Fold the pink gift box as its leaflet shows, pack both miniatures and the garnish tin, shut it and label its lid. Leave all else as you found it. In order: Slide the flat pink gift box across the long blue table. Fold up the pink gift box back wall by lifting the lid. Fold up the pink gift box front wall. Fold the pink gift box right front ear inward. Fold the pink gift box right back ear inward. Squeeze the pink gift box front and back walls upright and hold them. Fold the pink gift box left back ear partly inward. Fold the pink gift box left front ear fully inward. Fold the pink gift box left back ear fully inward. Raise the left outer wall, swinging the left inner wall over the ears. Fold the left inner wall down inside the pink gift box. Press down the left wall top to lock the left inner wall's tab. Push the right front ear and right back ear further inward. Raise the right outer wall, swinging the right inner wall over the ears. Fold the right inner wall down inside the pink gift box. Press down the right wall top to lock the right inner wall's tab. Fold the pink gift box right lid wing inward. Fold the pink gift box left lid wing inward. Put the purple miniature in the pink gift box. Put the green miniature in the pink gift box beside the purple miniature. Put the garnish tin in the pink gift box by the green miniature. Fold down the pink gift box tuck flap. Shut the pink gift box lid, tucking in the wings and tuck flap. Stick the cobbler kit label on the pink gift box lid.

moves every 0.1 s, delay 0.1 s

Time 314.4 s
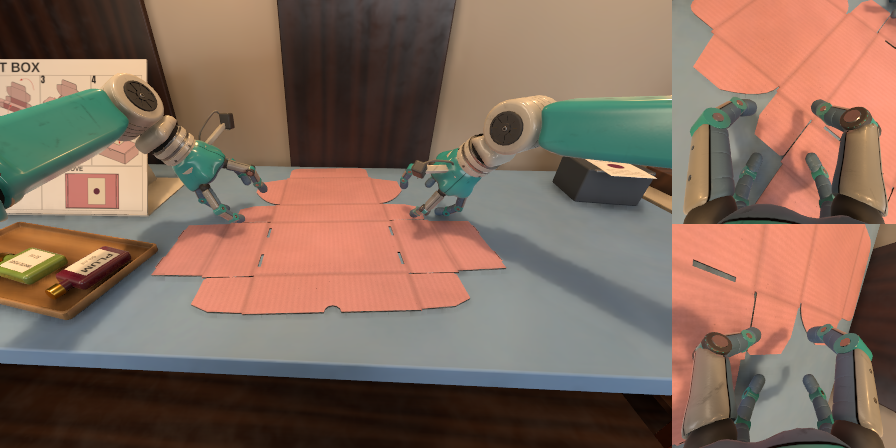C532 R541562376466576555550465579069t500459623i541500623m500541623r459500623e591507283 L456562371551580531586450488079t500547623i546500623m500454623r454500623e420519282 E502531

R500496499
hold
hold
R500498499
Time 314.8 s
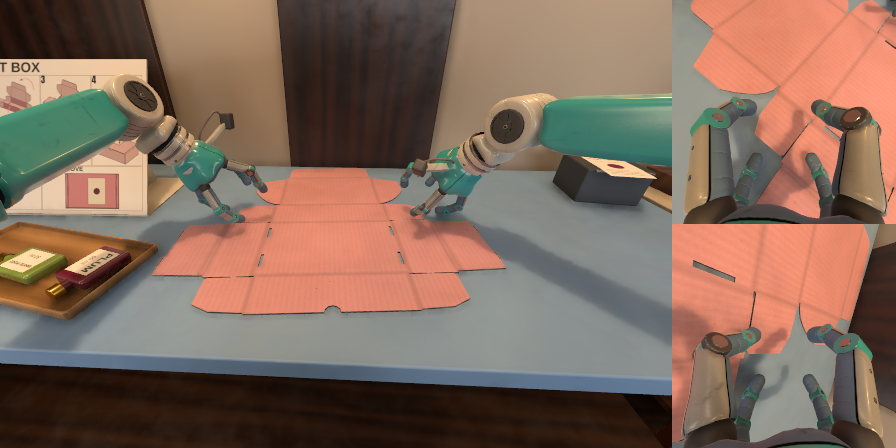C532 R541562376466576555550465579069t500459623i541500623m500541623r459500623e591506283 L456562371551580531586450488079t500547623i546500623m500454623r454500623e420519282 E502531

hold
R500499499
R500501499 L500500499
L500501499
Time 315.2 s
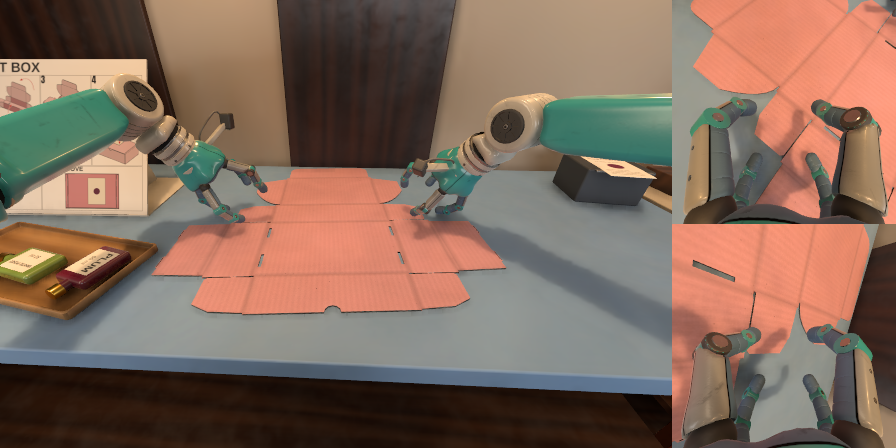C532 R541562376466576555550465579069t500459623i541500623m500541623r459500623e591507282 L456562371551580531586450488079t500547623i546500623m500454623r454500623e420519282 E502531

R500500499 L500501499
hold
hold
hold
